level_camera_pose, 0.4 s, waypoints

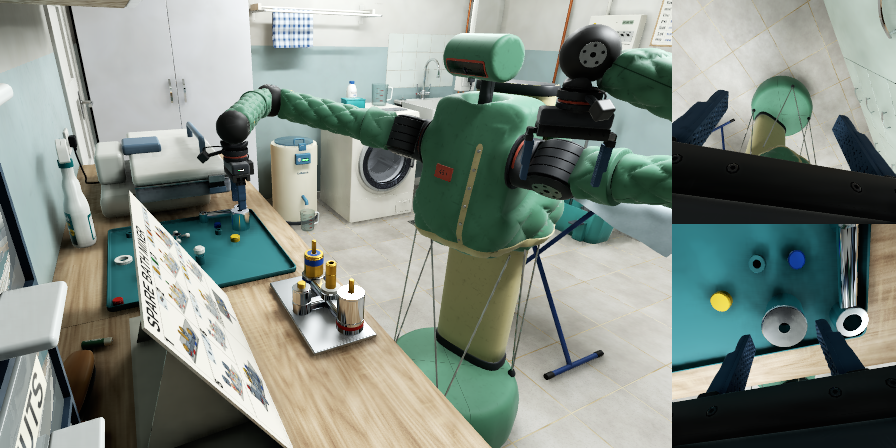R -266 436 1124, 0 100 0, -44 0 90, 64. L 415 227 744, 0 100 1, -96 0 29, 110. Base. Camera 1384, 1 41 91, 100 -2 0
R433609531500600500456500590064 L604557436500600501404500529110 B500500500

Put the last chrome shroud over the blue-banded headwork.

R434618531500600500456500590064
